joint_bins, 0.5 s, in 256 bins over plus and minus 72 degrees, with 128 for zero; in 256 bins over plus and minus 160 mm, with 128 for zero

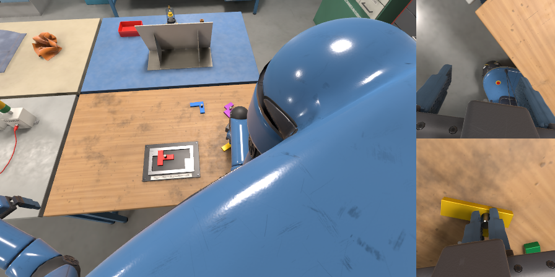R joints 46 -7 100 0 -93 -60, 296 -443 27, 0 0 -100, 24 -97 0, 13. L joints 15 27 88 0 -114 -15, 562 349 200, 0 0 -100, 0 -100 0, 94. Torso joints 770. Base. Head -45 62. Camera 76 -45 877, 33 -33 -88, -71 -71 0

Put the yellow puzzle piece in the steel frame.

122 129 138 128 118 137 0 128 128 128 128 128 128 255 128 128 128 128 128 128
